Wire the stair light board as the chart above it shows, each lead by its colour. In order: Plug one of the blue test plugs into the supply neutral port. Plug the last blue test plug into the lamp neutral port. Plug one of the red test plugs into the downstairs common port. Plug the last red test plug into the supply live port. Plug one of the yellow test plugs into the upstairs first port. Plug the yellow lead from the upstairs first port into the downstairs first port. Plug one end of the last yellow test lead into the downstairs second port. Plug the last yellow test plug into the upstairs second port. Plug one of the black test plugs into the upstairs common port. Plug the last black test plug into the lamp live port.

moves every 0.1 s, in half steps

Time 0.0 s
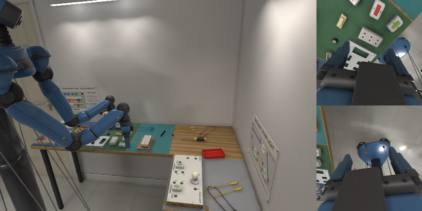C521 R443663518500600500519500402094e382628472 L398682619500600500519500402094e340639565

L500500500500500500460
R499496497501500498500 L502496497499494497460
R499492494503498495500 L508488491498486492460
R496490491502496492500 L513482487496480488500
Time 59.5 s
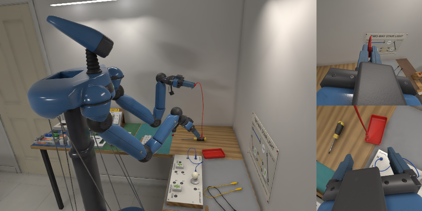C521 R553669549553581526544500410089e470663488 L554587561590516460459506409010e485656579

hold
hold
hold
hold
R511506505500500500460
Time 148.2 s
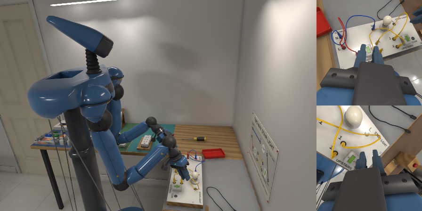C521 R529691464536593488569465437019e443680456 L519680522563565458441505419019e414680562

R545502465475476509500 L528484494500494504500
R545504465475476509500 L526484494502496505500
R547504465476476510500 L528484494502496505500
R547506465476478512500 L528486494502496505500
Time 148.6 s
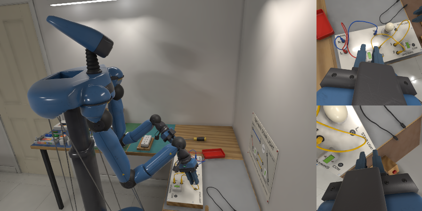C521 R539692456532592477582461458019e452678457 L525676521562568461444503417019e425681560

R547508465475478513500 L529486493502496505500
R544508466475478513500 L529484493502494505500
R544508466475480513500 L526486494502494505500
R544508468475480513500 L525486493502496505500
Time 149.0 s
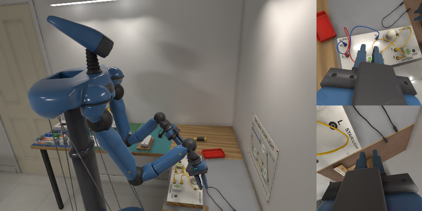C521 R549694448527589464591465480019e462675458 L531673519561571465448503415019e435681557

R542508468475478513500 L526486494502496505500
R541506469475478513500 L526488494500496504500
R540506471477480514500 L524488495500494504500
R538506470477480514500 L524488495502494505500
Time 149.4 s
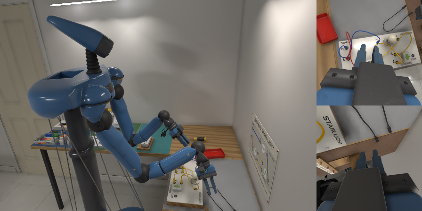C521 R559696442524584452596474502019e470671458 L537671518559574468451501413019e444679554

R536506470476480516500 L524486495502496505500
R536506472476480516500 L522488494502496505500
R535508473479478515500 L519488495500496504500
R532510476479480515500 L519490497500496504500
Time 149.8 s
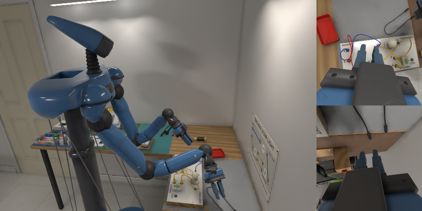C521 R567698435522578441597488521019e476667459 L542668516557577471454500411019e452676551

R526518480481482514500 L517490496501496503500
R521530485485486511500 L512492496501496503500
R512538492491492505500 L505494498
R503538499
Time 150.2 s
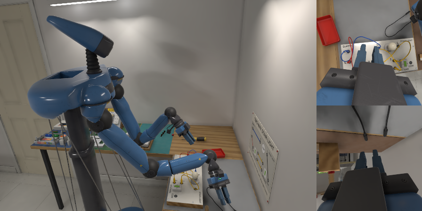C521 R572704432522572435595499532019e480665459 L545666516556578473456500410019e456675550

R497524501
R497508501500500500500
L500500500
R500498500
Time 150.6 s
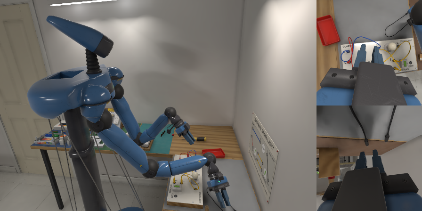C521 R572707432522572435595499532019e479665459 L545666516556578472456500410019e456675550

hold
hold
R501512483500506500505 L500498500500500500540
R502526468500510500500 L500498500500500500540
R503532473502510501500 L500500500500500500540
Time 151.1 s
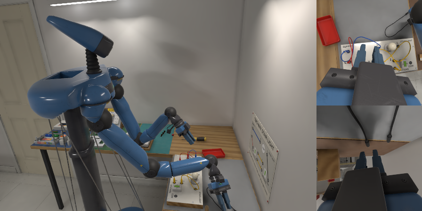C521 R572710428520572434596500528019e481664458 L545666516556578472456500410028e456675550

R503530482502508501500 L500500500500500500540
R501526492 L500500500500500500540
R500522500 L497500501500500500533
R499516502 L497498501
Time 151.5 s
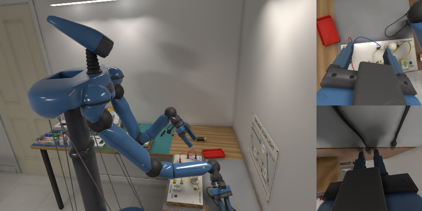C521 R572716426517573434597500524024e484662457 L545667516556578472456500410085e456675550

R500510500
R500506500
hold
hold
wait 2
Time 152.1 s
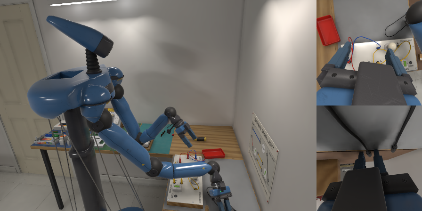C521 R572718426517573434597500525024e484662457 L545666516556578472456500410089e456675550

L503502499
hold
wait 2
R500502500500500500476
hold
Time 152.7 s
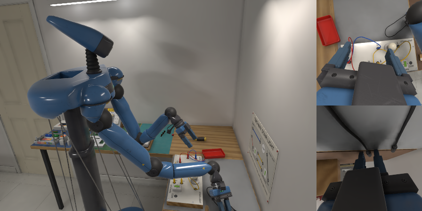C521 R572718426517573433597500525024e484662457 L545667516556578472456500410089e456675550

hold
hold
hold
hold
R500486500
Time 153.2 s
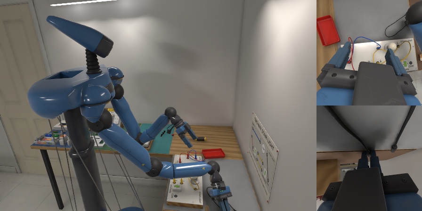C521 R572718426517573433597500525010e484662457 L545667516556578472456500410089e456675550

R500456500
R503426503504502495500 L500500496500502500500
R504410510512504486500 L499498487
R504404517519504480500 L500500478500504500500
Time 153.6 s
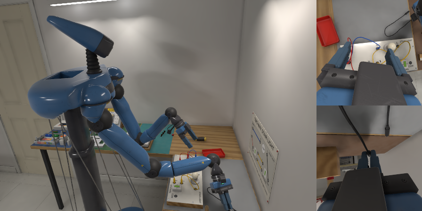C521 R573703427520575437597493523010e482664457 L546667514556578472455500411089e457675549

R502406520523504477500 L502500475500506500500
R503410525524504473500 L501500472500506500500
R500414526526502474500 L501502472500504500500
R498414525526500474500 L503502473500504500500
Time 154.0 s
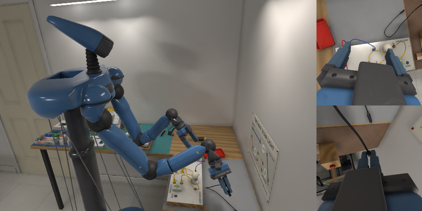C521 R574683433534580451594471518010e479666456 L546667508555578470452500412089e458674547

R499412523524500473500 L502500470500504500500
R499410523524500473500 L502500470500504500500
R500408526524498473500 L503502471500506500500
R500406526525498471500 L502502470
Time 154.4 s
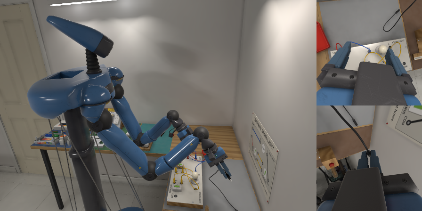C521 R573663438551579467585449511010e480665455 L547667502553578468448500414089e459673545

R498406525525498471500 L502502470500504500500
R496404524524498473500 L502500470500506500500
R496402526526498474500 L502500470
R495400528526498474500 L502502468500504500500
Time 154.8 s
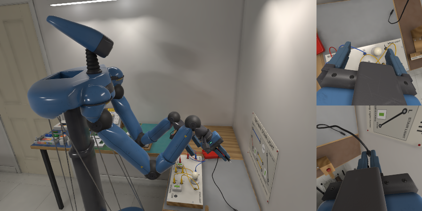C521 R572641444568571483572431500010e484663453 L547668495552578466446500416089e461672542

R495400528526498474500 L502502468500506500500
R494402526526496474500 L502500468498506499500
R494402526524496473500 L502500470498504499500
R494404526524498473500 L502502470500504500500
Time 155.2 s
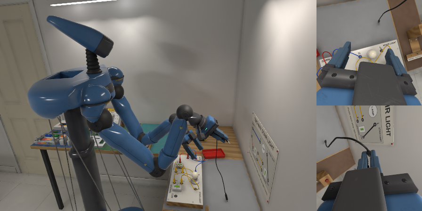C521 R571619450582558497557419487010e490658452 L548668488551578464443500418089e462671540

R496408526527498472500 L502500470500504500500
R496412524527498472500 L501500472500504500500
R497414523524498473500 L500500474500506500500
R496422520522498474500 L501502477
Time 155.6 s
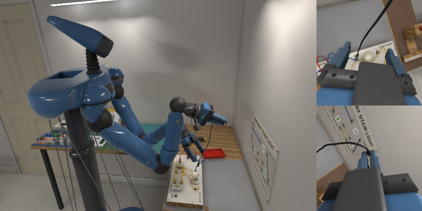C521 R570599456592539508540413471010e494653451 L548669482550578462440500420089e463669537

R495432517521496476500 L500502478500504500500
R496444516518496482500 L501500483
R495454511514498486500 L502498486501502498500
R497470507508498490500 L499498491
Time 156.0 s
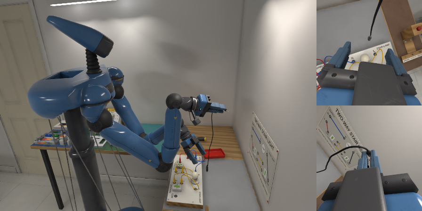C521 R569586459596524514528413459010e497650451 L549669478549578462438501422089e464668535

R498488504 L499500497500502500500
R499498502501500498500
hold
hold
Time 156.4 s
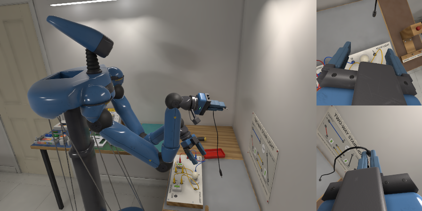C521 R569585459596522515526413458010e497650451 L549669477549578461437501422089e464668535

hold
hold
hold
hold
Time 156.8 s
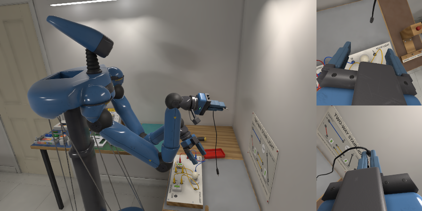C521 R569585459596522515526413458010e497650451 L549669477549578461437500422089e464668535

hold
hold
hold
hold
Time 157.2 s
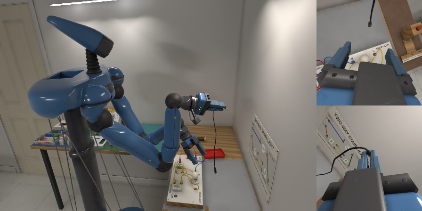C521 R569585459596522515526413458010e497650451 L549669477549578461437500422089e464668535

hold
hold
hold
hold
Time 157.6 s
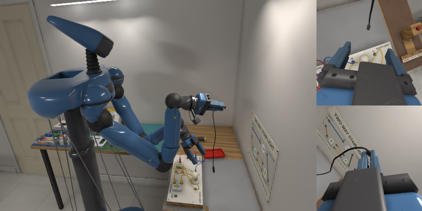C521 R569585459596522515526413458010e497650451 L549669477549578461437500422089e464668535

hold
hold
hold
hold
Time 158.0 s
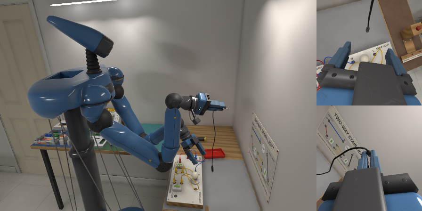C521 R569585459596522515526413458010e497650451 L549669477549578461437500422089e464668535

hold
hold
hold
L510508498499500502460
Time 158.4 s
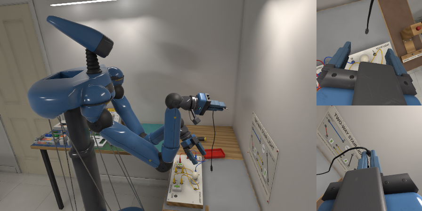C521 R569585459596522515526413458010e497650451 L549669477549578461437500422089e464668535

L524518495501500503460
L532524490503500503460
L534526486503498503460
L533526483503498503500
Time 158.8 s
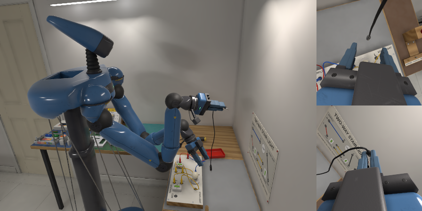C521 R569585459596522515526413458010e497650451 L555674475547580463438500422054e468666533

L531526483503500503500
L526522485503500503500
L520518489503500503500
L511510494501500503500
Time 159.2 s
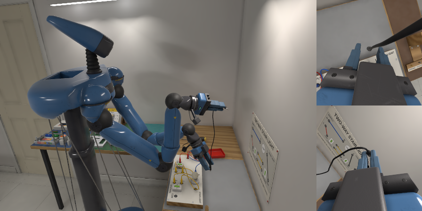C521 R569585459596522515526413458010e497650451 L561679472544582465438500422042e472662531

L503502497
hold
hold
hold
hold
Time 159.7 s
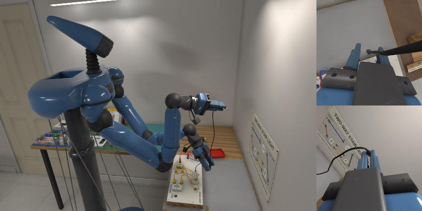C521 R569585459596522515526413458010e497650451 L562680471544583465438500422042e472662531

hold
hold
hold
hold
L493498506500500500460
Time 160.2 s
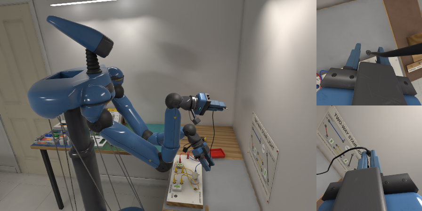C521 R569585459596522515526413458010e497650451 L561680472544583465438500422042e472662531

L489498511500500500460
L492498508500500500460
hold
L499500502500500500467
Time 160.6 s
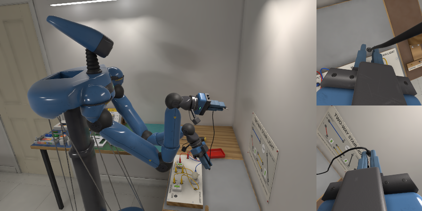C521 R569585460596522515526413458010e497650451 L560679473544582465438500422012e471663532

hold
hold
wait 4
R492526499507504503500 L496496500500504500500
R481556499514508508500 L488494502502506501500
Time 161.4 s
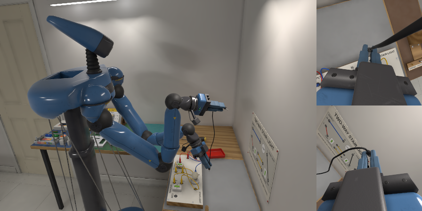C521 R569587459596523514527414456010e495652451 L560679473544582464437500422010e471663532

R471578497520510510500 L483492504501508503500
R467592497522510514500 L481492503501512503500
R462600497524512514500 L481492505501512503500
R460602496524512514500 L478494506501512503500
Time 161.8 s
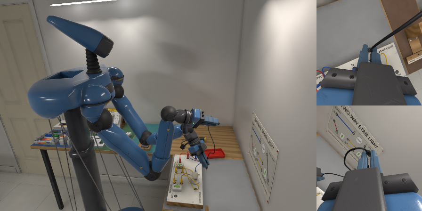C521 R561607459595530510530426440010e480665452 L556678474539584462431499428010e471664533

R459602494524512514500 L477496508501514503500
R459602494522512514500 L477500508501514503500
R461604495522512514500 L475500507499512502500
R458604496524512514500 L475502509499512502500
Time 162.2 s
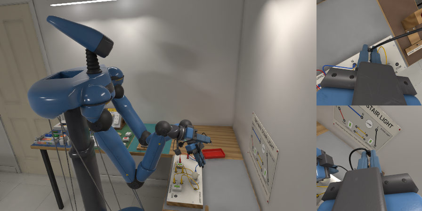C521 R553630457592538508531441425010e457677452 L551678476534584458424498435010e469665535

R457602495524512514500 L475504509499512502500
R455600494522514516500 L475504509499512502500
R451598497522514516500 L474502506499512502500
R446598499522514516500 L474502504500512500500
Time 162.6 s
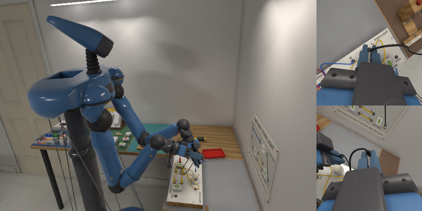C521 R542653456588547506528460413010e433681452 L545678477529584455418497442010e467668537

R440594499523514518500 L472502504500512500500
R435590499523516518500 L471502501500512500500
R430584501525518519500 L472502499503512499500
R427580504525518519500 L472502499503512499500
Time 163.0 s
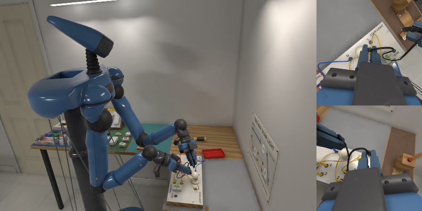C521 R528673456581558505520480404010e411680452 L539679478525585453413498450010e464670538

R425578503525518519500 L473502497503510499500
R427576504522518520500 L475502498503510499500
R445574503515514515500 L479500498501508498500
R464570502510508508500 L486500496
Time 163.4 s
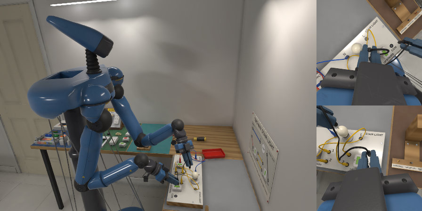C521 R513691457574567505509497400010e393674450 L533679477523585452410500457010e461671539

R482560501505504504500 L494500498500502500500
R494546500
R500526500
R500508500
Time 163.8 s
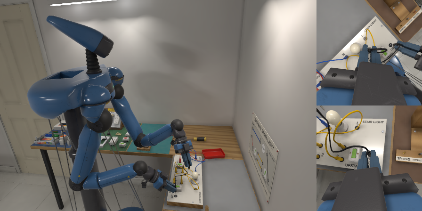C521 R511701457573569505507500400010e389672450 L533679477522585452409500458010e461671539

hold
R500498500
hold
L500500500
R500504500503500499500
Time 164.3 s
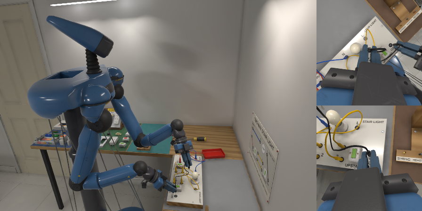C521 R511701457573569505507500400010e389672450 L533679477522585452410500457010e461671539

R502512501
R502516501503500499500
R499516502
R498516499
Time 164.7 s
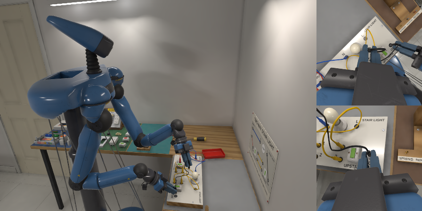C521 R511704457573568506507502400010e388672451 L533679477522585452410500457010e461671539

R500518500
R500514500
hold
hold
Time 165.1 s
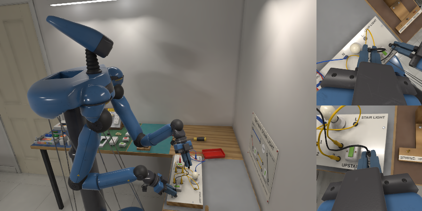C521 R511706457573568506507502400010e388672451 L533679477522585452410500457010e461671539

hold
R498512499498500504500
R497522501500500506500
R496530500499500508500
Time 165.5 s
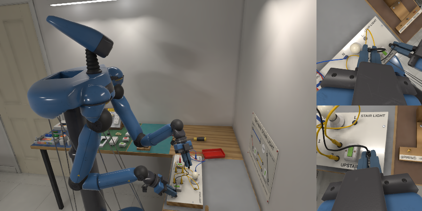C521 R511708457573568506507501400010e388672451 L533679477522585452410500457010e461671539

R494534500501500509500
R494530500501500509500
hold
hold
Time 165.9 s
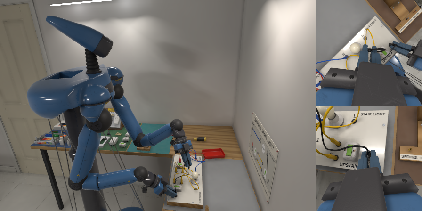C521 R511709457573568506507501400010e388672451 L532679477522585452410500457010e460671539

R498512499500500504500
R500498500500500500500
R503496499
hold
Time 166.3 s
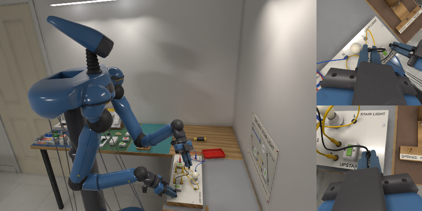C521 R511709457573569506507501400010e388672451 L533680477522585452410500457010e461671539

hold
hold
R502496501501500498500
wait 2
R502496501501500498510
R502496501501500498509
hold
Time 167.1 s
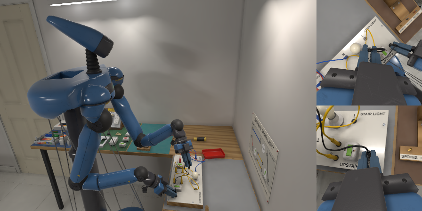C521 R511709457572569506507502400010e388672451 L533679477522585452410500457010e461671539

hold
hold
R498500499
R496496498
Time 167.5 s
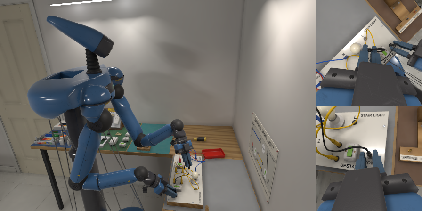C521 R511709457573568507507502400019e388672451 L533679477522585452410500457010e461671539

R487476499
R478452500
R479430498500498500500 L502500496500494500500
R493418497501494498500 L506504492500486500500
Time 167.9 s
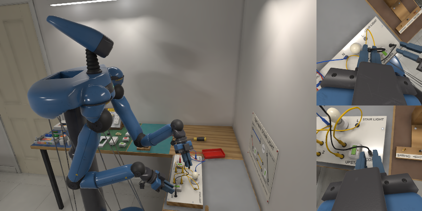C521 R507699457573568507508502400019e385670451 L533680477523585453410500456010e460671539

R526438494503486497500 L513508484500478500500
R558464490504478495500 L520512478500468500500
R566482482504472495500 L523514475498464499500
R559492477506468496500 L522516474498466499500
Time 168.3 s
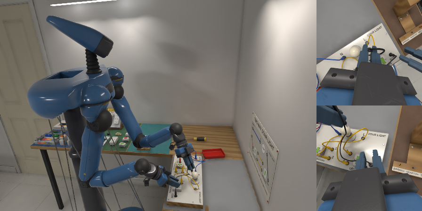C521 R517689455573565520523504403019e400676458 L537682472533585458422499437010e460671536

R547498470511466494500 L518514473499468497500
R537500463514468493500 L516510472499470497500
R531502461515470491500 L516510478499474497500
R527506461517470490500 L514514486498476499500
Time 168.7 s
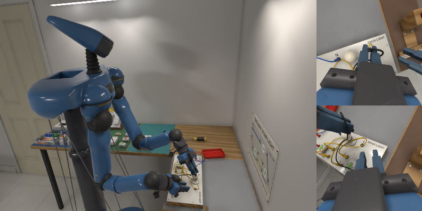C521 R526689447568558544547511412019e419681457 L541685467543584467439500421010e459669532

R526506463518470488500 L516522498500476500500
R523504466515470489500 L518528508500476500500
R518502473512476492500 L516540513500480500500
R512500481509482493500 L510550513500484500500
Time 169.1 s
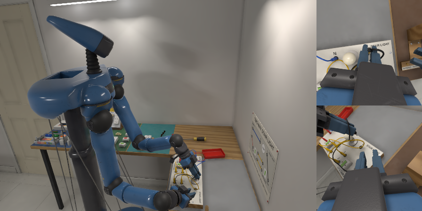C521 R531690439561546565566516426019e433681448 L545692467548584474453500412010e459669531

R504498491504490495500 L505550509
R501498498 L501544503
R500500500500500500500 L499524502
hold
